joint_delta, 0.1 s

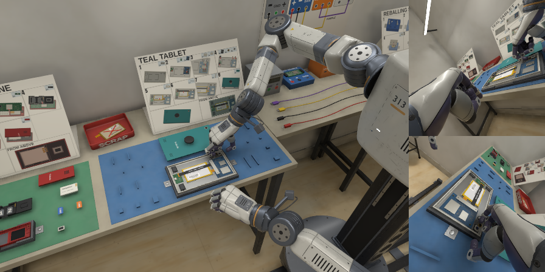R joints 57 84 -86 126 33 -47 66, 444 -351 9, 0 0 -100, 100 -1 0, 25, tips 16 19 106, 16 76 108, 6 43 74, -10 40 66, -21 39 60. L joints 48 20 -73 94 -161 17 -147, 551 -147 54, 34 -54 -77, -41 65 -64, 0, tips 21 -44 80, 18 -48 124, 6 -43 74, -10 -41 66, -22 -39 60. Torso joints 656. Base. Camera 768 273 772, -28 -67 -69, -92 39 0

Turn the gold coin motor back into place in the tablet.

R499498500501499498501499t501500501i500499500m500500500r500500500l500500500 Lt500500499i500501500m500500500r500500500l500500500 B500500500
